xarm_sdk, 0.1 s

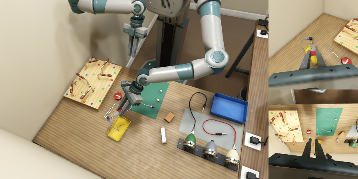R 504 31 301, 44 4 -90, -4 100 3, 16. L 799 140 169, 60 -26 -76, -48 -88 -8, 23. Camera 1049 487 1056, -40 -35 -85, -56 83 -8
right.set_servo_cartesian([503.8, 31.2, 300.9, 178.3, 26.0, -178.4])
right.set_gripper_position(104)
left.set_servo_cartesian([799.3, 140.0, 168.9, -174.1, -40.1, -32.4])
left.set_gripper_position(151)

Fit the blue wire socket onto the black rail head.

right.set_servo_cartesian([503.6, 31.3, 301.0, 178.3, 25.9, -178.4])
left.set_servo_cartesian([815.2, 137.4, 118.4, -177.3, -38.3, -19.6])
left.set_gripper_position(1)
